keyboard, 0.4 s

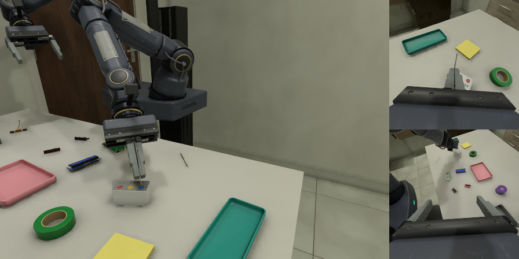R -514 66 806, 56 68 -48, -68 5 -73, 110. L -113 257 401, 28 63 -72, -93 0 -36, 1. Camera 322, 0 38 93, 100 0 0

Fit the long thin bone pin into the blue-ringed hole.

L> z24
